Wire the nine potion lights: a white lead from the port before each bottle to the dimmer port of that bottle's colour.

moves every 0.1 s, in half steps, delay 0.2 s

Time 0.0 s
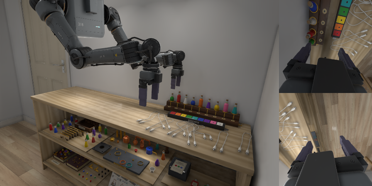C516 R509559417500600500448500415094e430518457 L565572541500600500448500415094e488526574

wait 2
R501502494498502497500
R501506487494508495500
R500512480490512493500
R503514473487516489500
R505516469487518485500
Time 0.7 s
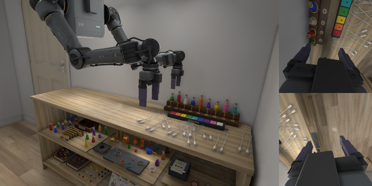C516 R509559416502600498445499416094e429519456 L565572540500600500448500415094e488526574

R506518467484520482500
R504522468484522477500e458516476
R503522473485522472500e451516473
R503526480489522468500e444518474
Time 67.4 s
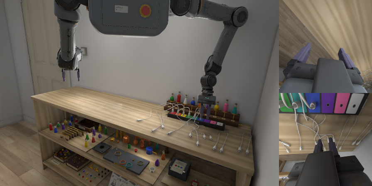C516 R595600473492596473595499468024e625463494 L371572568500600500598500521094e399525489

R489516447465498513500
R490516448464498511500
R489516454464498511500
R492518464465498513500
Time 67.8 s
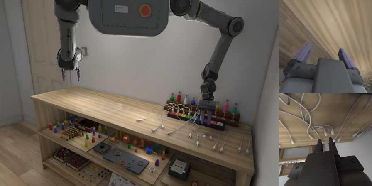C516 R593605461483582445595499469024e622475495 L371572568500600500598500521094e399525489

R496524478465498513500e454584525
R499524491473498510500e454574525
R498522501
R502516499497500500500
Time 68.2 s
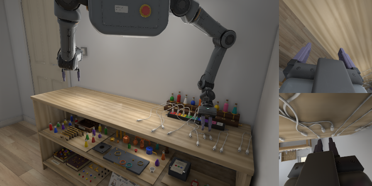C516 R591609452477562425596500470024e615491498 L371572568500600500598500521094e399525489

R502508499499500498500
hold
hold
hold
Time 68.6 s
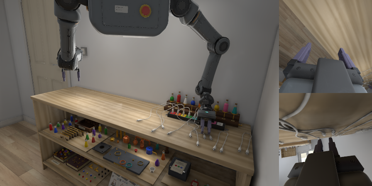C516 R591612453476557422596500471024e610498500 L371572568500600500598500521094e399525489

R501508502
R502518503
R501522502
R501518502
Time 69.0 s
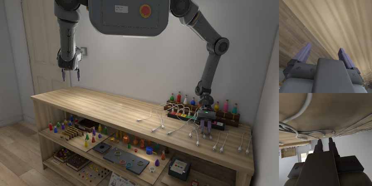C516 R591614453476557422596500471024e610498500 L371572568500600500598500521094e399525489

R500510500
R500504500
hold
hold
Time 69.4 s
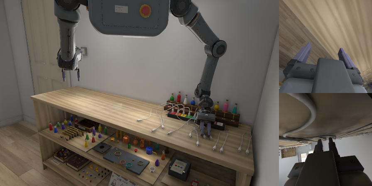C516 R591617453476557422596500471024e607502500 L371572568500600500598500521094e399525489

R500500500500500500477
hold
hold
hold
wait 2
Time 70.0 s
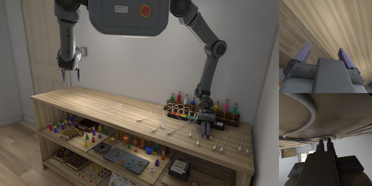C516 R591617453476557422596500471011e607502500 L371572568500600500598500521094e399525489

R500496500503500500500
R502480499515500494500
R504462499529502489500
R509452513535504487500
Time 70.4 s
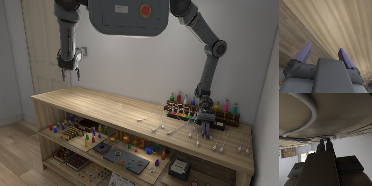C516 R591617453476558422596500471010e608501500 L371572568500600500598500521094e399525489

R510454527536504489500
R512456538536502489500
R518456542535502487500
R520458545535502487500
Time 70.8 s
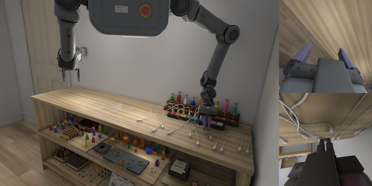C516 R593607456481577439595499469011e620481495 L371572568500600500598500521094e399525489

R520460545535502487500
R520466545535502487500
R521470546536502489500
R521476549536502489500
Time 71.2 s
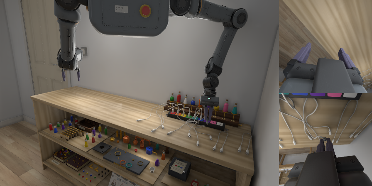C516 R597598465490592462595497468011e625462494 L371572568500600500598500521094e399525489

R523482553535502487500
R521490554535502487500
R521498549536502489500
R520510545536502489500
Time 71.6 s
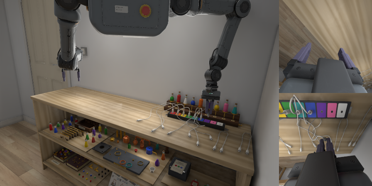C516 R601593476499599488594497465011e625451493 L371572568500600500598500521094e399525489

R519520543535504487500
R517528537535504487500
R512534531535502487500
R507536520537502486500
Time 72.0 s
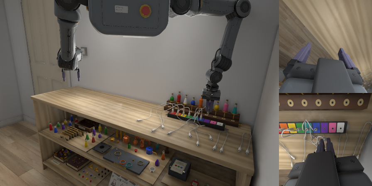C516 R606594487508599514593498463011e626455492 L371572568500600500598500521094e399525489

R504536509537502486500
R500534500537502486500
R497532495533502488500
R495520493521500492500
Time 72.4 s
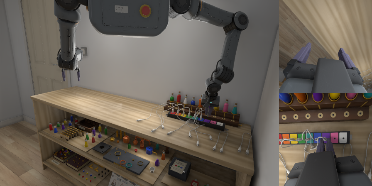C516 R608601492518590540592499461011e624473489 L371572568500600500598500521094e399525489

hold
R501502502
hold
hold
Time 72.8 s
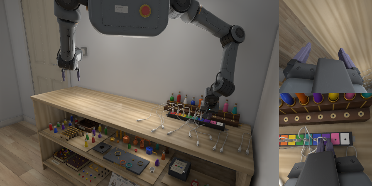C516 R608605491524581554592500460011e620487483 L371572568500600500598500521094e399525489

hold
R498508501
R498518501e493514505
R499520498
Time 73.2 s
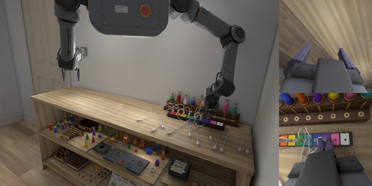C516 R608606491523581554592500460011e620487483 L371572568500600500598500521094e399525489

R499516498
R498516497
R495518496498502501500
R495518496
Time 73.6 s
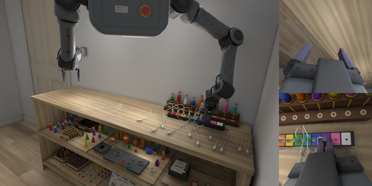C516 R608609491523581554592500460011e618490483 L371572568500600500598500521094e399525489

R495518496
R495514496
hold
R496506498
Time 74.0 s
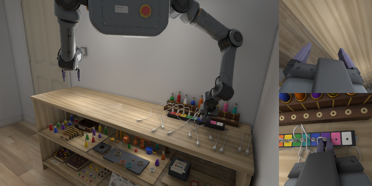C516 R608610491524580555591500459011e618492482 L371572568500600500598500521094e399525489

R499498498
R500498500
hold
hold
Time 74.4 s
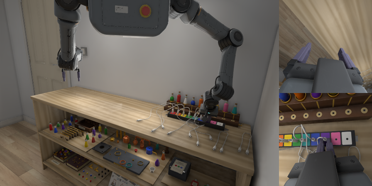C516 R608610491524581554591500459011e618492483 L371572568500600500598500521094e399526489

R500498500500498500513
hold
R500498500500500500500
hold
hold
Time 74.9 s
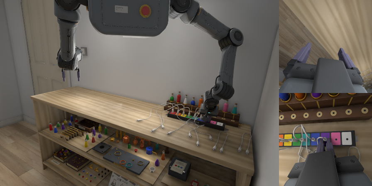C516 R608610491523581553592500460011e618491483 L371572568500600500598500521094e399525489

hold
R498498497498500501500
R496484491486502508500
R496468484473502514500
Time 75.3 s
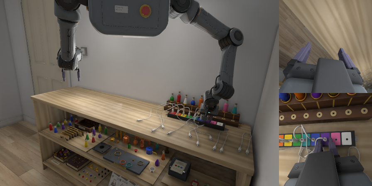C516 R608610491523581553592500460024e618491483 L371572568500600500598500521094e399525489

R501458477468502518500
R506458467467502519500
R513458456467502519500
R520462446467504519500
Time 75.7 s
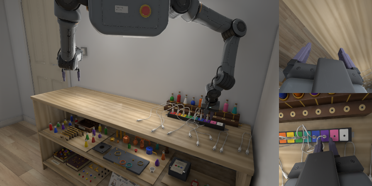C516 R607604488517591539591501458024e623476488 L371572568500600500598500521094e399525489

R522476442464504518500
R518492440464502518500
R517504438466502517500
R517512434466504517500
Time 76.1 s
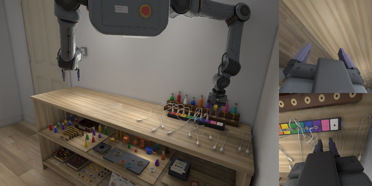C516 R611597476504599515590503456024e626458491 L371572568500600500598500521094e399525489

R518516436467504519500
R517518434467502519500
R517518431466502517500
R517518431466504517500
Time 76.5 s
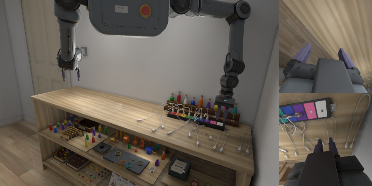C516 R615599463490599490588504453024e626457491 L371572568500600500598500521094e399525489

R517516434466504517500
R515514432466502517500
R515514432468502518500
R517516431468502518500
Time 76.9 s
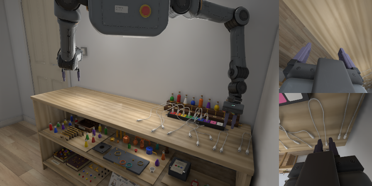C516 R618602447476591465586503449024e625466490 L371572568500600500598500521094e399525489

R517516431466502517500
R515516435466502517500
R511520453467502516500
R506526474469502515500
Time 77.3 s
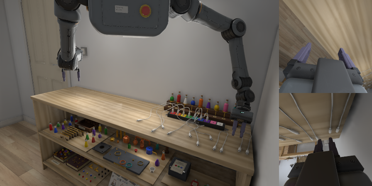C516 R622606432464575445585502447024e622481488 L371572568500600500598500521094e399525489

R500526493481502511500
R500522500
R504512499
hold
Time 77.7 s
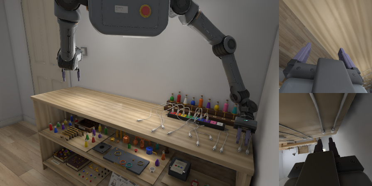C516 R623611425455557432583501445024e612501486 L371572568500600500598500521094e399525489

hold
hold
hold
hold
R500512503500498500500
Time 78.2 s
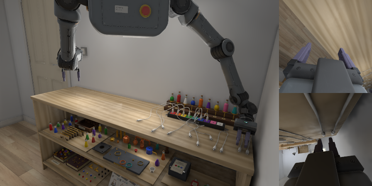C516 R623612425455557432584500445024e610503485 L371572568500600500598500521094e399525489

R501526504499496498500
R498528501
R500522500
hold
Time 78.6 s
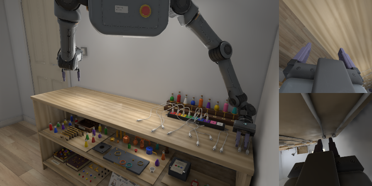C516 R623616426456557431585500447024e608507485 L371572568500600500598500521094e399525489

R500504500
hold
hold
R500504500502500499476
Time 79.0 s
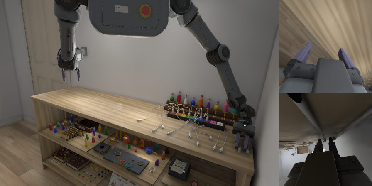C516 R624617426456557430584500446024e605511483 L371572568500600500598500521094e399525489

hold
hold
hold
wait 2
R499500498503498498500
